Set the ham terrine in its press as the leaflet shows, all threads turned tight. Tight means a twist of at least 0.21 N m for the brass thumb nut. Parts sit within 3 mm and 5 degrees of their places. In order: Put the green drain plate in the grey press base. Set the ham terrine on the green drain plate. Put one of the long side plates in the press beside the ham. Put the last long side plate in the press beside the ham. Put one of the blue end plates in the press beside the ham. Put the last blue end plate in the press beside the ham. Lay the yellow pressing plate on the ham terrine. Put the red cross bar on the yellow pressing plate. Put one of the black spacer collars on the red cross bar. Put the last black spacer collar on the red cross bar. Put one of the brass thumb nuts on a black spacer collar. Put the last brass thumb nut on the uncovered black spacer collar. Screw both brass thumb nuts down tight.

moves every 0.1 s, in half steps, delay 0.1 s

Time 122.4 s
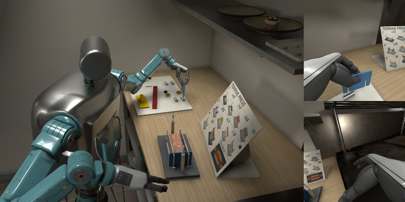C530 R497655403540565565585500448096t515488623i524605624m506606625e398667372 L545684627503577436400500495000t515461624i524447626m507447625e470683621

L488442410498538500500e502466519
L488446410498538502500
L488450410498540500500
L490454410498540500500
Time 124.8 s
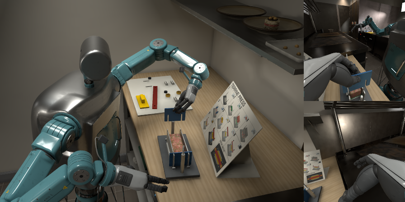C530 R497655403540565565585500448096t515488623i524605624m506606625e398667372 L527674526436576492488500599000t515461624i524447626m507447625e509626603

L500532498
L500516500
L500504500
hold
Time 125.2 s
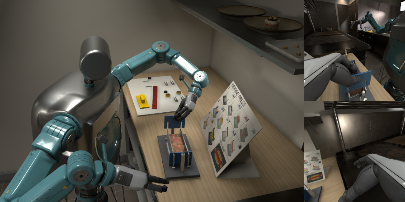C530 R497655403540565565585500448096t515488623i524605624m506606625e398667372 L527681526436576493488499599000t515461624i524447626m507447625e510628603

hold
L500504500495496497500
L500508500493492496500
L500512500494494499500
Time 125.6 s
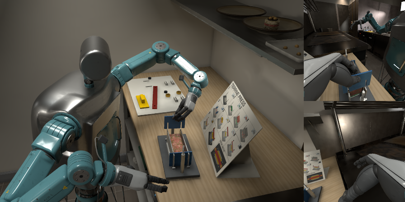C530 R497655403540565565585500448096t515488623i524605624m506606625e398667372 L527681525437577490486502599000t515461624i524447626m507447625e509629605

L500518500
L500528500
L500534500
L500532500
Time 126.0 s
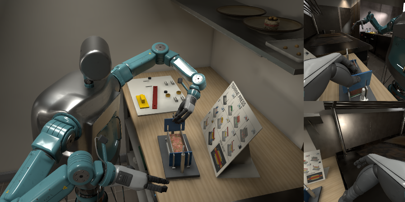C530 R497655403540565565585500448096t515488623i524605624m506606625e398667372 L527686525437577487485503599000t515461624i524447626m507447625e509631605

L500528500
L500522500
L500520500
L500520500
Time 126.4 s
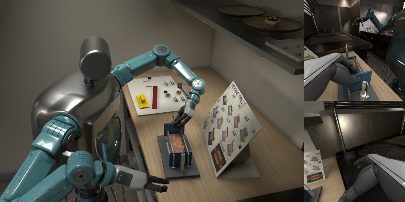C530 R497655403540565565585500448096t515488623i524605624m506606625e398667372 L527691525437577488485503599000t515461624i524447626m507447625e510633604

L500522500
L500522500
L500520500
L500518500
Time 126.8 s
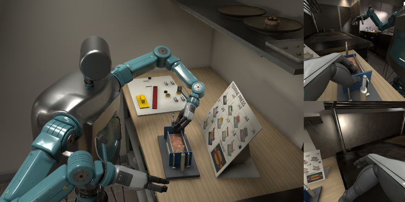C530 R497655403540565565585500448096t515488623i524605624m506606625e398667372 L527696525437577488485503599000t515461624i524447626m507447625e511635603

L502512500
L502506500
L500502500
hold
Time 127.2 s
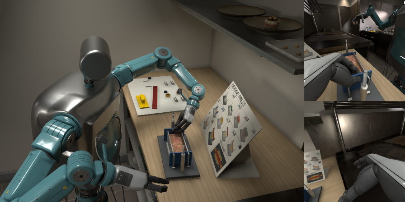C530 R497655403540565565585500448096t515488623i524605624m506606625e398667372 L527699525437577487485503599000t515461624i524447626m507447625e512636603

hold
Lt501493498i499503499m499503499
L500498500t500501500i500501500m500501500
L500496500i500499500m500499500
L500492500t500501500i500498500m500498500
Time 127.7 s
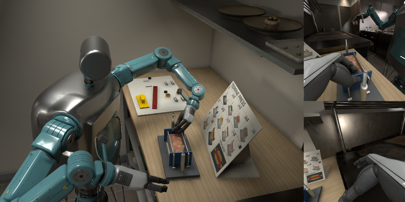C530 R497655403540565565585500448096t515488623i524605624m506606625e398667372 L527698525437577487485503599001t515463624i524447626m507446626e512636603

L504478501t500501500i500497500m500497500
L511464504500498500500t500499500i500501500m500501500
L518446520500492500500t500505500i500494500m500495500
L522438541500484500500t500510500i500488500m500489500
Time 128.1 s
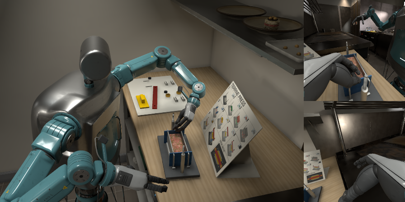C530 R497655403540565565585500448096t515488623i524605624m506606625e398667372 L529693526437577487483503599004t515464624i524445626m507445626e510633605

L524450564500474502500t500515500i499486500m500484500
L521470578499466504500t500510500i500489500
L517488585499462504500
L515498587499462504500
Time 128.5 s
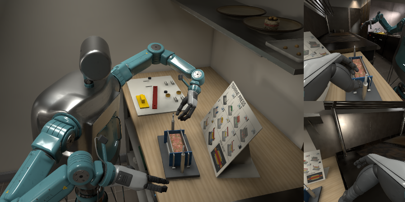C530 R497655403540564565585500448096t515488623i524605624m506606625e398667372 L534683540440576473463504593032t515477624i524430626m507429626e497635618

L512506588499462504500
L510510588499462504500
L508514588499464504500
L508516588499464504500
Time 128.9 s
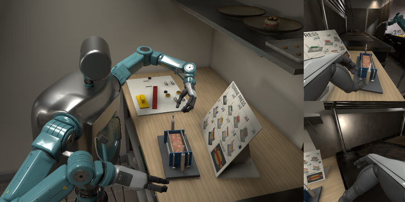C530 R497655403540564565585500448096t515488623i524605624m506606625e398667372 L536685558448574457438503579034t515478624i524429626m507428626e481646628

L508520589500462502500
L508522591500462502500
L507524593499464504500e441544508
L506526597499464504500e452534504
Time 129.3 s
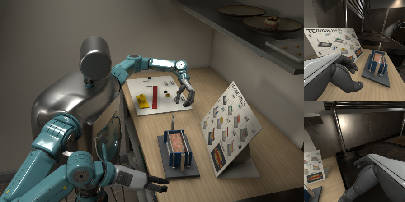C530 R497655403540564565585500448096t515488623i524605624m506606625e398667372 L539689577461572443419502558034t515478624i524429626m507428626e467658631

L508528600498464502500e453528502
L508528602498466502500
L506526591500472502500
L505522575500480502500
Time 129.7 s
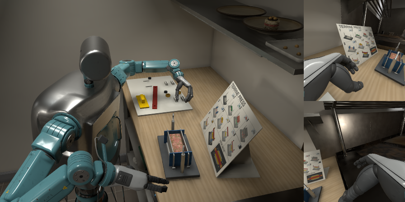C530 R497655403540564565585500448096t515488623i524605624m506606625e398667372 L541695598476570433407502536034t515478624i524429626m507428626e459664631

L505516554500488500500
L503510535500494500500
L501504516
hold
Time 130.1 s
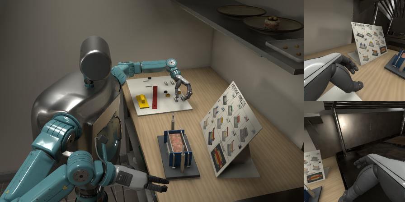C530 R497655403540565565585500448096t515488623i524605624m506606625e398667372 L542698608481570431404501528034t515478624i524429626m507428626e460665631

hold
B500500501
B498496509
B494488525
B490480542
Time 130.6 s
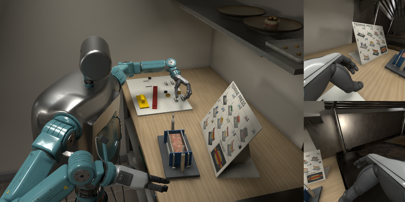C530 R499655404538565566586500450096t515488623i524605624m506606625e401667370 L539698610482570431404501526034t515478624i524429626m507428626e454664630

B487474555
B485471563
B485469565
B486471562
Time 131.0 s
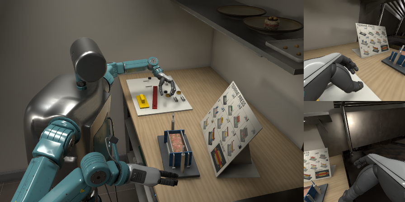C530 R506655409527565572594500465096t515488623i524605624m506606625e417667359 L510698619494570429400501509034t515478624i524429626m507428626e421665624

B488475554
B490481540
B494489524
hold
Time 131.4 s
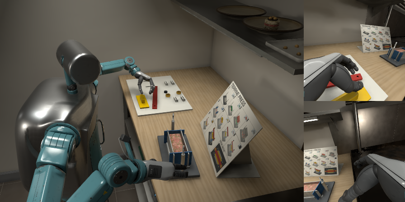C530 R512655414516565575598500480096t515488623i524605624m506606625e429667352 L485698623505570429400501494034t515478624i524429626m507428626e399665617

L503502502
hold
hold
hold
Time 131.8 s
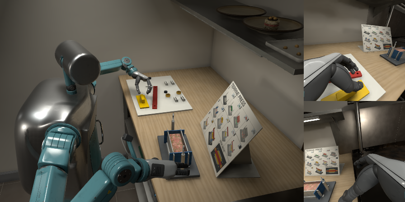C530 R512655415515565575598500480096t515488623i524605624m506606625e429667353 L485698623505570429400501494034t515478624i524429626m507428626e400664617

hold
hold
L494496517500496500500
L487492537500490500500
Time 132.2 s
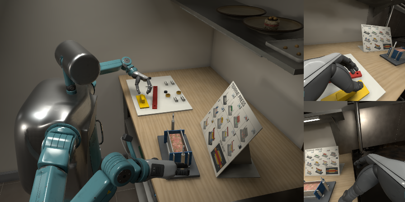C530 R512655415515565575598500480096t515488623i524605624m506606625e429667353 L484697624506570429400501493034t515478624i524429626m507428626e400664617

L482496552499482502500
L481502554497476501500
L487512537497480501500
L492516516499490502500
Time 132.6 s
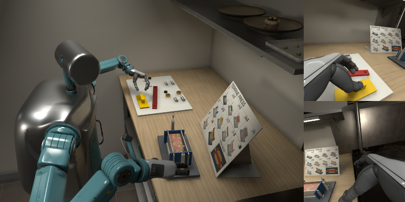C530 R512655415515565575598500480096t515488623i524605624m506606625e429667353 L481698634516569430402500479034t515478624i524429626m507428626e398666616

L498512503
hold
hold
L500500500
L501504498
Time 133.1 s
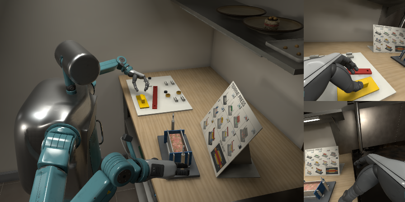C530 R512655415515565575598500480096t515488623i524605624m506606625e429667353 L481699635516569430403500478034t515478624i524429626m507428626e398666616

L504522493501498498500
L506540487e493508496
L505544484
L506540487
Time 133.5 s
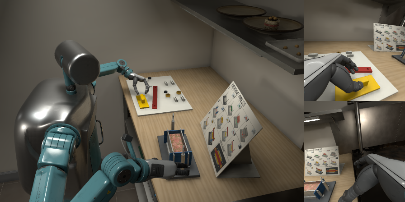C530 R512655415515565575598500480096t515488623i524605624m506606625e429667353 L482706633517569430403500477034t515478624i524429626m507428626e397668615

L505534489
L502528492t500496500i500505500m500504500
L500520493t500494500i500507500m500506500
L500512496t500494500i500507500m500506500
